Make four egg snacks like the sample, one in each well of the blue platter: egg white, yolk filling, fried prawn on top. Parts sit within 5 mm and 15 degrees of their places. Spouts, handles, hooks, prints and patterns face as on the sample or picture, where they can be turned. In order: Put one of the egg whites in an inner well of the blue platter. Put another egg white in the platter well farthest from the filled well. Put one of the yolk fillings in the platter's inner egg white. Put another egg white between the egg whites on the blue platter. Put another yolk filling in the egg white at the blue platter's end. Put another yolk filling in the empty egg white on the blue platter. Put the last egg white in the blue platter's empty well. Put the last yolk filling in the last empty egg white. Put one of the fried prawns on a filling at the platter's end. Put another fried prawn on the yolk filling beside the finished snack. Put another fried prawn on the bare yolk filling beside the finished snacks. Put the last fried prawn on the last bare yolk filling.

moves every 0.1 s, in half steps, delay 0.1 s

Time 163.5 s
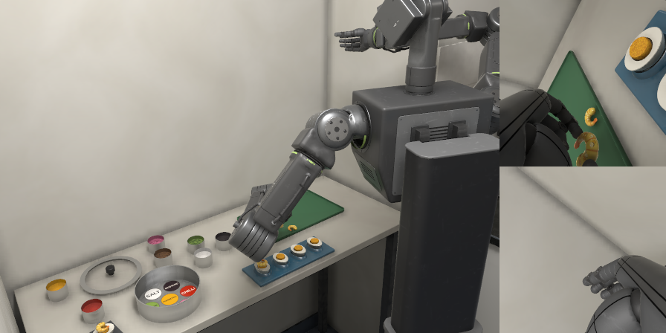C524 R567557615406502533533525591080t513490603i518589604m503590605r489590602l476588586e674553578 L512702571477593527426501433015t514480591i514443592m505462555r492465549l482466544e493648473

L498504383498480501500
L499510402498482501500
L499516425499486503500
L500522451501490502500
L501522470t500498499i501505499
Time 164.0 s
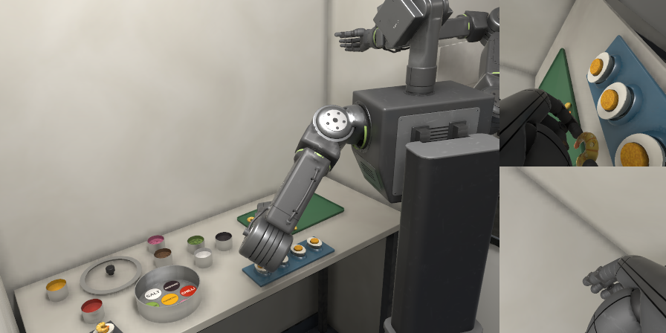C524 R567557615406502533533525591080t513490603i518589604m503590605r489590602l476588586e674553578 L511703549473594523435501424015t514480591i514443592m505462555r492465549l482466544e501639452

L502514486500496500500i501504499m500501501r499500501
Ll501500501
Lm500501502r500500502
L501500497
hold
